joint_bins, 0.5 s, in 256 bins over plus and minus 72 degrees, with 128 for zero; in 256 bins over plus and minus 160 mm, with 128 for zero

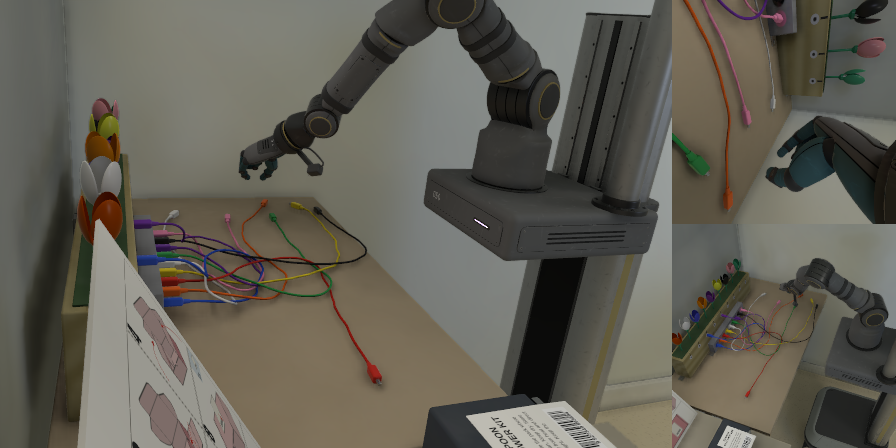R joints -22 48 -46 117 14 -17 -23, 483 -247 91, -8 -66 -75, 99 -11 0, 9, tips 13 23 104, 13 55 105, 5 36 62. Torso joints 588. Base. Camera 740 908 413, -34 -88 -33, -94 33 10

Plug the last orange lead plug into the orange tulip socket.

133 150 123 115 145 138 136 30 128 128 128 128 128 128 128 128 128 128 128 128 128
